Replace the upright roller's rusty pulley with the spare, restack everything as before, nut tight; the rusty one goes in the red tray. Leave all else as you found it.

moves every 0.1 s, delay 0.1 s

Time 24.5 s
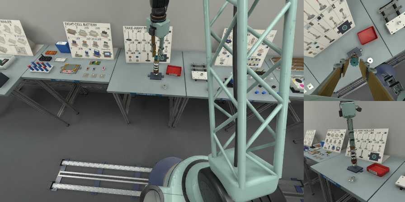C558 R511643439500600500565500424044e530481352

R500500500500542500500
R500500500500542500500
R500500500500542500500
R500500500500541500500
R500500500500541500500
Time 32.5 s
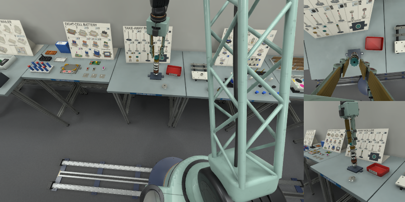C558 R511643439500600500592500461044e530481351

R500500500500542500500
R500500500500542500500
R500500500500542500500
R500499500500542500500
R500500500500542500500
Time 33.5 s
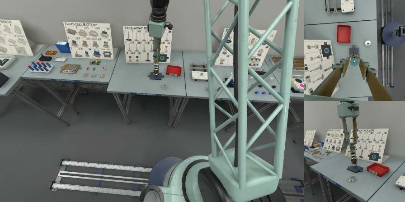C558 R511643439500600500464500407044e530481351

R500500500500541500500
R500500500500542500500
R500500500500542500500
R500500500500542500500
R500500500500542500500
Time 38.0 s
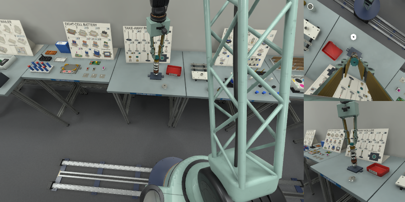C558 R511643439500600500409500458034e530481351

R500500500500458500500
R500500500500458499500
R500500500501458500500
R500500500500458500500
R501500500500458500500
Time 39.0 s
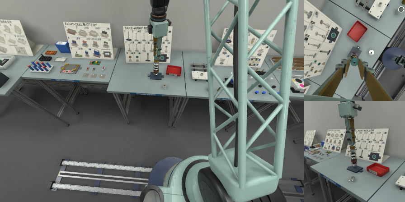C558 R511642439500600500538500408034e530481351

R500499500500458500500
R500499500500458500500
R500499500501458500500
R500499500500458500500
R500498500500458500500
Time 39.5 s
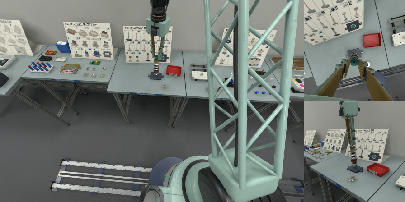C558 R511642439500600500592500460034e530481351

R500498500500464500500
R500499500500479500500
R500500500500493500500
hold
hold
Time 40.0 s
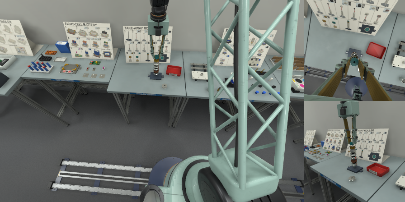C558 R511642439500600500600500501034e530481351

R500489500
R500480501
R500476504
R500484510
R500499520
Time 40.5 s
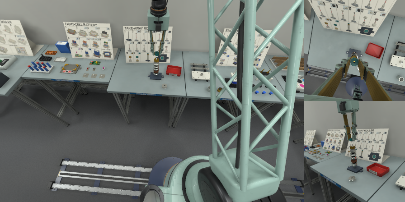C558 R511634440500600501600500501034e531478348

R501514528
R501528534500501500500
R500536536
R499541534
R499546530
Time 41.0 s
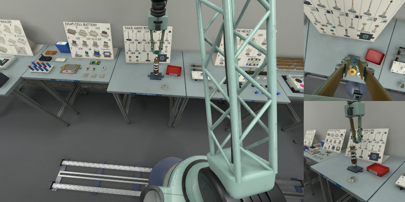C558 R511645455500600497600500500034e530490361

R500548525
R500549520503501500500
R500551515
R500553512
R500552508
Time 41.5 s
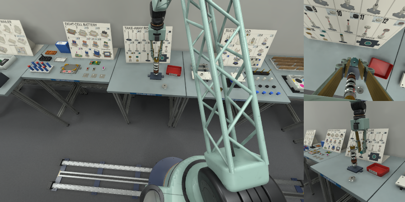C558 R511670466501600498600499499034e529510376

R500549505
R500539502
R500528500
R500514499
R500504500501501501520
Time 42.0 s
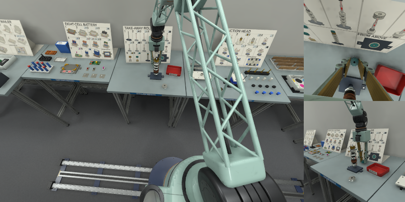C558 R511690468500600499600500499034e527524384

hold
R500499500500500500500
hold
hold
hold
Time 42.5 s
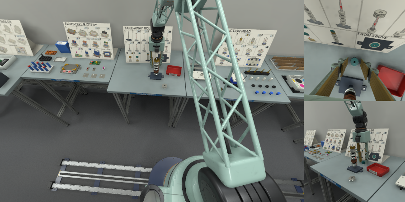C558 R511690468500600500600500499054e527525384

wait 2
R500487500
R500472499500500500510
R500455498
R500448496500501500500
R500444492
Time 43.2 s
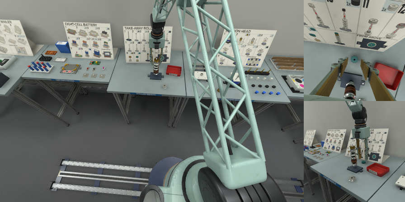C558 R511680468500600500600500499061e528518380

R500443488
R500446482
R499449477499501500500
R499452469
R499457464498501499500
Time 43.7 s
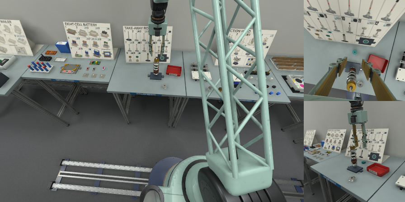C558 R511652460500600502600500497064e530496366

R500464460
R499474460497501500500
R500492468
R500510478
R500533490
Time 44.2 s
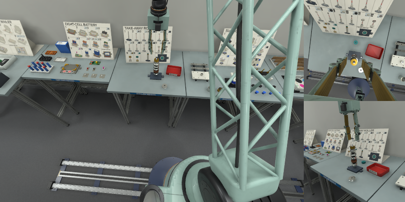C558 R511636442500600502600501496064e531478349

R500548496
R500557500
R500555500
R500545500
R500533500
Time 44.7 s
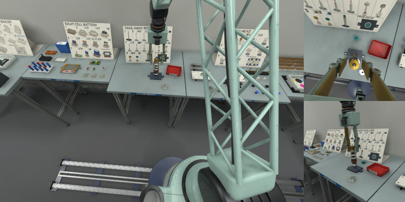C558 R511659439500600499600500496064e529489359

R500517500
hold
hold
R500499499501500500467
hold
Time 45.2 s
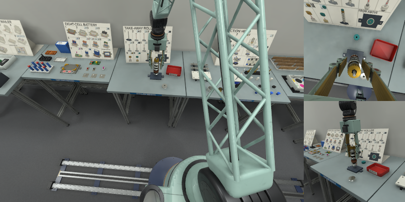C558 R511668439500600500600500496064e528494363

R500500500
hold
hold
hold
hold
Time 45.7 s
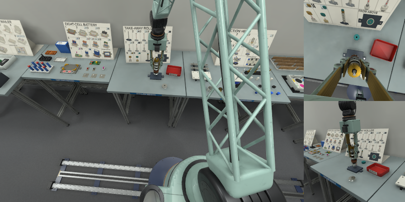C558 R511667439500600500600500496042e528494363

hold
R500494500
R500485500
R500473500
R500465500
R500459501
R500457500
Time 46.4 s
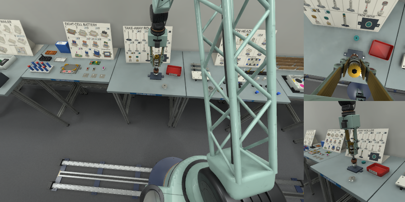C558 R511656439500600501600500496042e529486356

R500457500
R500460501
R498465500
R495472500499501500500
R488484499
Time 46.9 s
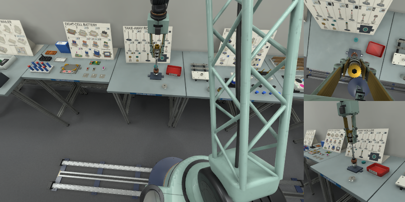C558 R510638439500600501600500496042e531478349

R481496499
R472507497
R465515496
R460525496500501500500
R457531496
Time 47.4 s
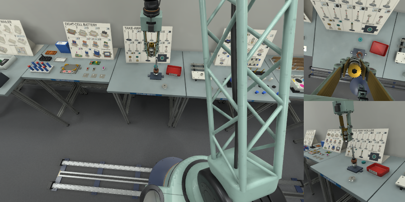C558 R499637438500600500600500495042e524479348

R459536496501501501500
R463540496
R468544496
R473547497501501501500
R479549498
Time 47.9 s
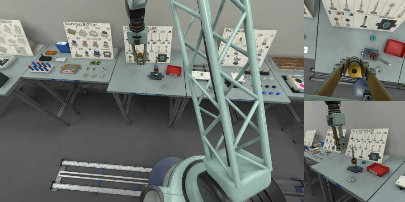C558 R479657436501600499600499493042e510491356

R485550499
R490548499
R494543500501501502500
R498533500
R500524500
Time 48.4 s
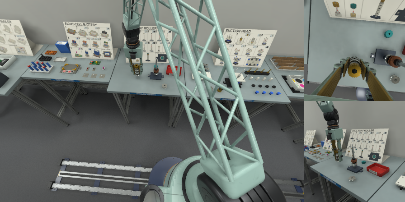C558 R471682435501600499600499492042e501507365

R501515500
R501511500
hold
R500502500500500500522
R500501500
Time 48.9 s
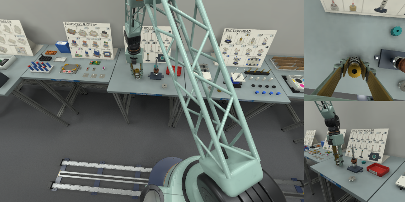C558 R471691435500600500600500491042e500513368

hold
hold
hold
hold
hold
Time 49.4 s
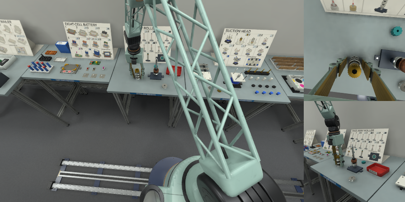C558 R471691435500600500600500491064e500513368

hold
R500488500
R500474500
R500458500
R501451500
R501447500
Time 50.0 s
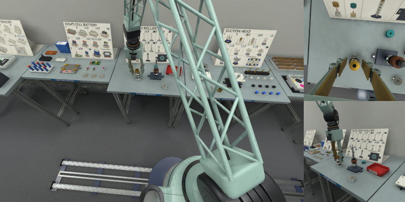C558 R471676435500600501600500491064e503503362

R503445500499501499496
R509447501
R517451502499501500500
R529457504499502500500
R538463504
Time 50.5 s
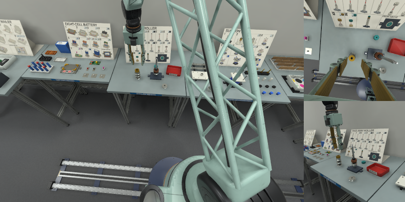C558 R478650436500600501599500489060e511487352

R545471505
R548476505499501499500
R550480505499502499500
R548482504499502499500
R540490504
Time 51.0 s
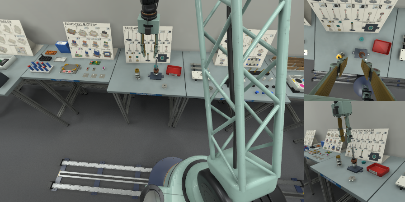C558 R500638438499600500599501487060e524480349

R529502504500501499500
R516523503
R507539501
R502550500
R500553500
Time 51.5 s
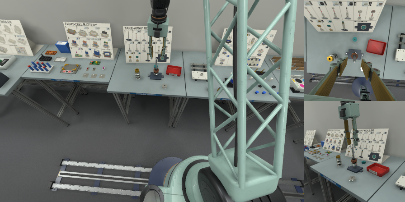C558 R511647439499600500599501486060e531482352

R500553500
R499552500
R500542500
R500530499
R500515500
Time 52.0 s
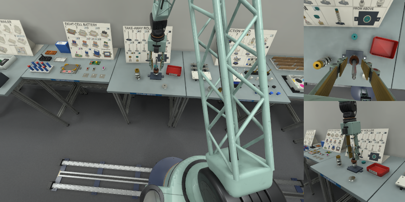C558 R511672439500600499599500486060e527496364

hold
R499500500
R500500500500500500471
hold
R500500500
